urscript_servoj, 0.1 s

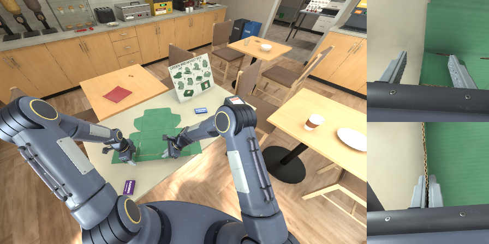R joints -30 70 -3 87 46 31 61, 419 181 51, -15 60 -79, 96 28 3, 3. L joints 39 36 8 112 -24 26 -86, 380 346 41, 6 -20 -98, 96 28 0, 64. Torso joints 568. Base. Camera 51 14 780, 65 10 -75, 15 -99 0
servoj([-0.5158, 1.2194, -0.0552, 1.5213, 0.8107, 0.5424, 1.0719]) # right
rq_move(249) # right
servoj([0.6823, 0.6319, 0.1414, 1.9592, -0.4156, 0.4574, -1.5004]) # left
rq_move(106) # left
set_torso([0.568])
set_base([0.000, 0.000, 0.0000])

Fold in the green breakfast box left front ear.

servoj([-0.5273, 1.2225, -0.0671, 1.5135, 0.8026, 0.5565, 1.0883]) # right
rq_move(255) # right
servoj([0.5963, 0.6382, 0.1117, 1.9990, -0.4287, 0.4154, -1.4191]) # left
set_base([0.000, 0.000, -0.0001])
